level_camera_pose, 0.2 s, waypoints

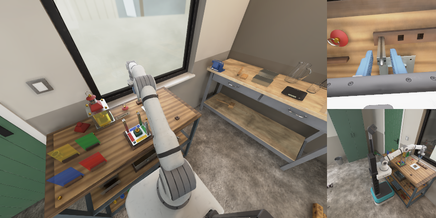R -231 555 787, 0 100 0, 79 0 61, 34. Base. Camera 707, 0 70 72, 100 0 0
R442639447500600500579500561034 B500500500

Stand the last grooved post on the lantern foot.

R442639447500600500580500561002
